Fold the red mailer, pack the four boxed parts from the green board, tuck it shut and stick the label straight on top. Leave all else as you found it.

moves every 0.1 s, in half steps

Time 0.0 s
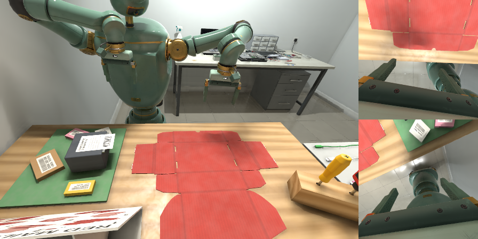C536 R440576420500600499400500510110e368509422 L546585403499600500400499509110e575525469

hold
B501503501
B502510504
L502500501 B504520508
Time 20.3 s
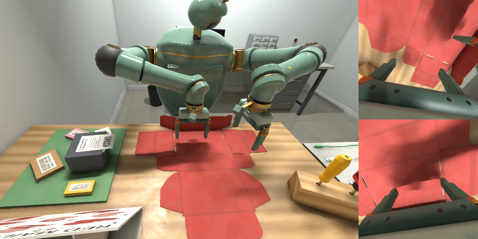C536 R520616380501599487400500491110e449540379 L563596358498600504470495595110e620534403

R540506555471500498500 L527532399500488500500
R524504532482500497500 L522540400499490498500
R509500511 L518544399498490499500
L515542402498488499500
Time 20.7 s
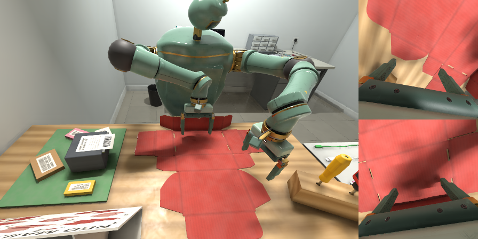C536 R525617385502597476400500491110e459535380 L568605336498600506463494593110e609543395

L515540411498490499500
L510526443496494499500
hold
hold
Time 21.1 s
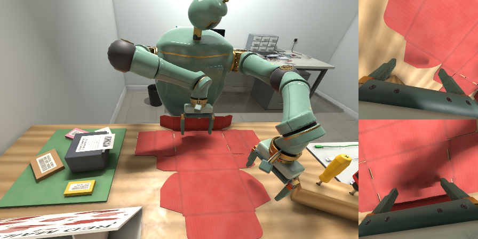C536 R525617385502597476400500491110e459535380 L570610326498600505459494591110e597551390

L500498500
hold
L498500499500500500500
hold
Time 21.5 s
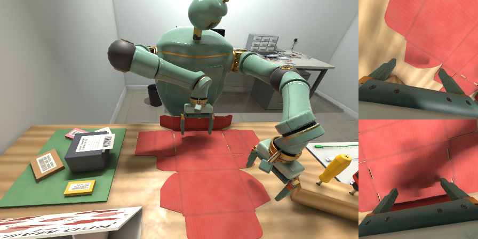C536 R525617385502597476400500491110e459536380 L569610326498600505459495591110e597551390

hold
R501518504499500502500 L503526505500510500500
R502534507 L504552509500520500500
R503532505 L504554507500520500500
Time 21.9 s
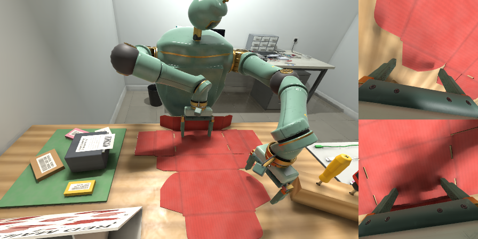C536 R525622386502597476400499491110e461538379 L570617327498600505468495594110e598554390

R501520502 L503538505498514499500e506514500
R499516502 L499526504498508499500
R498520501 L499518502
R498522501 L498512506
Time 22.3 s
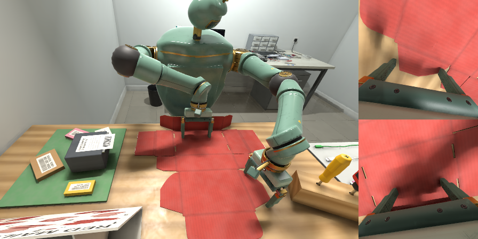C536 R525622386502597475400500491109e462539379 L570623327499600504472496596110e599557391

L495504509
L495500511
L494500513
hold
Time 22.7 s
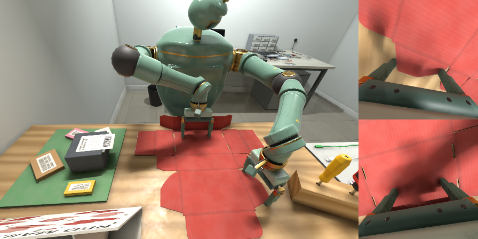C536 R525622386502597476400500490109e462539379 L570623329499600503472497596110e602556391

R501500498500500500500 L501500498500500500500
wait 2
L499498502
R499500502
hold
R499502502 L500498500
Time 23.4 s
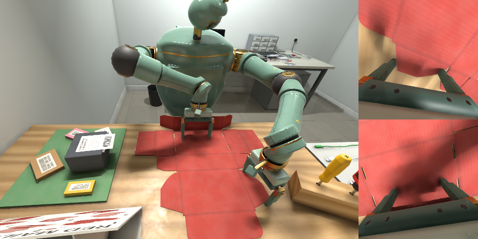C536 R525622386502597476400500491110e462539379 L570623329499600503472497596110e602556391

R499506502 L501500498502500501500
R499508502 L499502498
R499510502500500500500
hold
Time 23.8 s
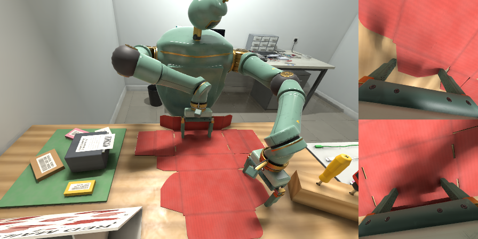C536 R525622386502597475400500491110e462539379 L570623328499600504472496596110e600557391

R499512502
L500502500
L500502500502502501500
hold
hold
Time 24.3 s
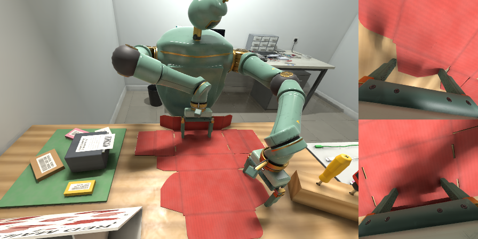C536 R525622386502597475400500491110e462539379 L570623328499600504472496596110e600557391

L498504501
R499514502 L496504505
R499518502 L495504509
L495504511
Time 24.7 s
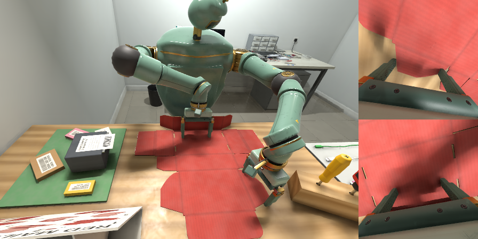C536 R525622386502597475400500490110e462539379 L569623329499600503472497596110e601557391

hold
hold
L495502509500502515500
L496502507496502528500
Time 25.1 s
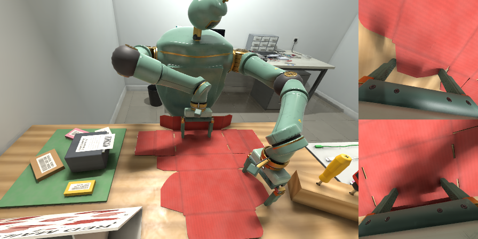C536 R525622386502597475400500490110e462539379 L570623329493600501472497596110e604557392

R500520500 L496502507493502531500
L494502507493500531500
L492500506494496529500
L488500505494488527500
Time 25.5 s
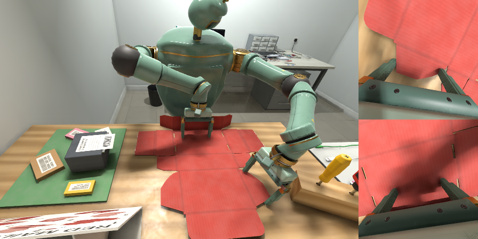C536 R525623386502597475400500490110e462539379 L569622329471596494470497595110e615560396

L481500501497474518500
L475496499498464506500
L479484500499476502500e504476501
L490472506e504476501
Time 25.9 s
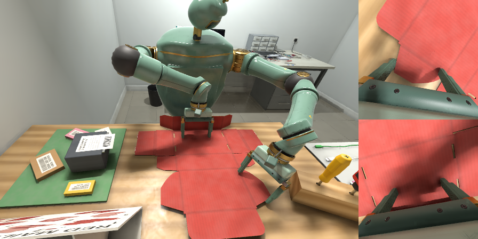C536 R525623386502597475400500490110e462539379 L567620328469594486453497588110e619559398

L493462510
L494458515
L493454523504506501500
L494452529504508501500
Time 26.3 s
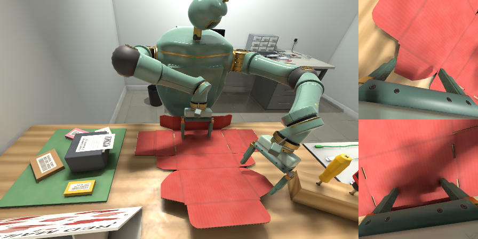C536 R525623387502597475401500490110e462539379 L567610331469594487455498589110e621553399

L494454536504510501500
L495456540504512501500
L495462546507514498500
L496468545510516493500
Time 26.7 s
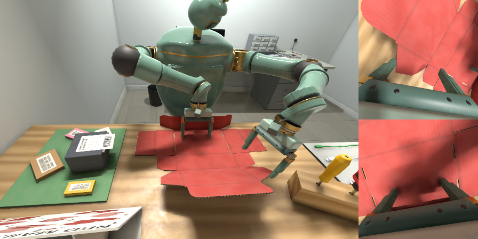C536 R525623387502597475401500490110e462539379 L567600339470595490462498592110e625548403

L499482516515512483500
L504496485519506478500
L507500469519504476500
L510500463515504475500
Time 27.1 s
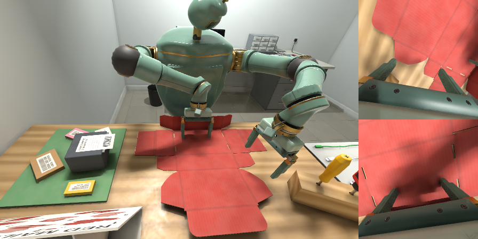C536 R525623387502597475401500490110e462539379 L568599335486599502466493594110e615544397

L509512461512502479500
L507530460509498482500
L504550464505494489500
L501558469501492496500
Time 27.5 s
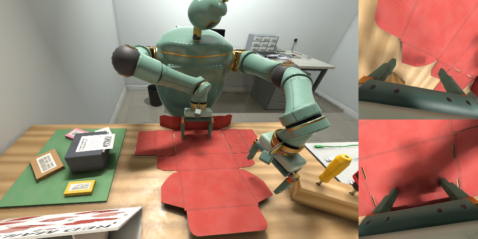C536 R525623387502597475401500490110e462539379 L569607328496600509463490592110e598548391

L502542480
hold
hold
hold
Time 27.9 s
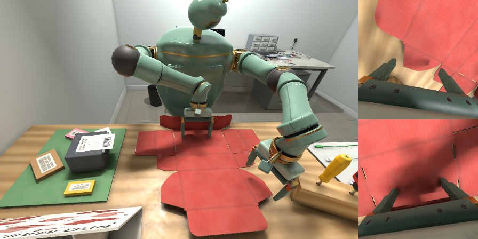C536 R525623387502597475401500490110e462539379 L569610326496600508462491592110e594552390

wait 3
L501502498
L501502496
hold
hold
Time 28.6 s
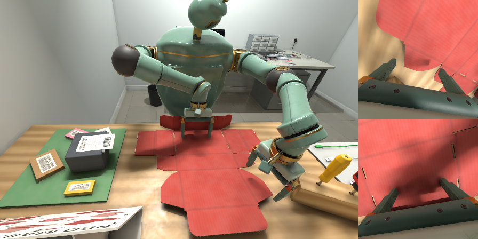C536 R525623387502597475401500490110e462539379 L569610326496600508462491592110e594552390

hold
L502522499500496500500
L502544501500494500500
L500552506e510516501
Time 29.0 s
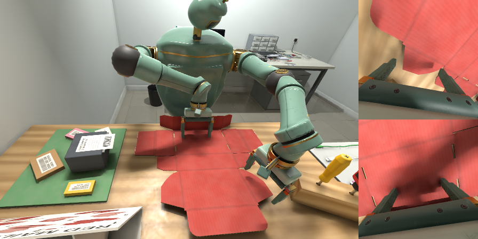C536 R525623387502597475401500490110e462539379 L569616326496600508459491591110e594554390

L499546512
L500528515
L500512515
L499504512
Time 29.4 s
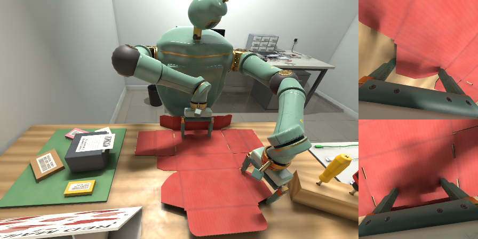C536 R525623387502597475401500490110e462539379 L569621329496600508459492591110e599556391

L499498512
L500476515
L501454519502504501500
L501446527502508501500
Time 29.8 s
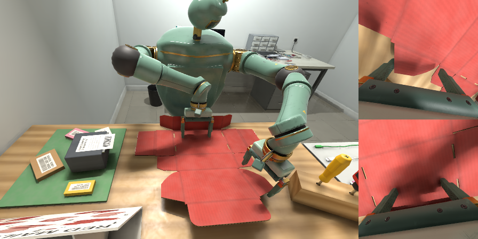C536 R525623387502597475401500490110e462539379 L569614332497600507461492592110e603551392

L499448531502510501493
L500452537504512501500
L501454540504514501461e530462519
L505456541504518499500
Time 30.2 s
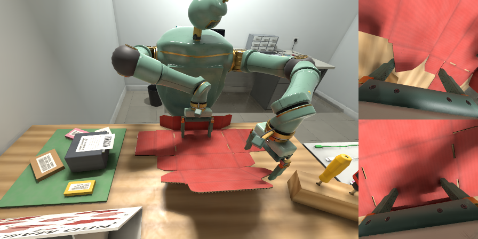C536 R525623387502597475401500490110e462539379 L570603340497600507470493595110e610543396

L507458541504522499460
L506468545504524501500
L504482545502524501460
L501504532498520499460
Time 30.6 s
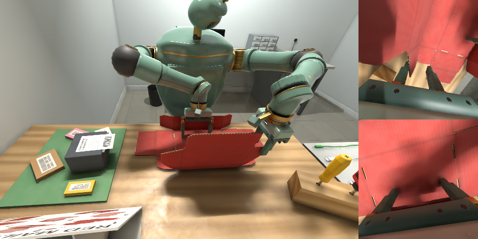C536 R525623387502597475401500490110e462539379 L571597349499600507486493599032e618538400

L500526515496512499473
L502538499492506498500
L501540488490502499500
L501526490492500500500
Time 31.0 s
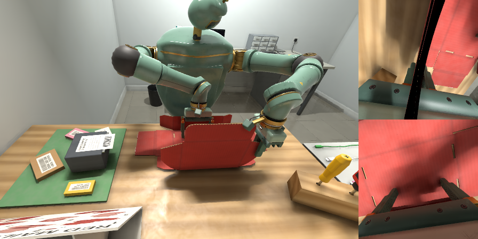C536 R525623387502597475401500490110e462539379 L571604349500600501490499600016e621542401

L501510496
hold
L500502500500500500484
hold
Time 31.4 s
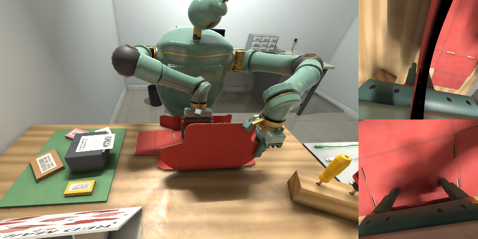C536 R525623387502597475401500490110e462539379 L571604349500600500490500599003e621543401

hold
hold
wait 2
L500478506
L498454514
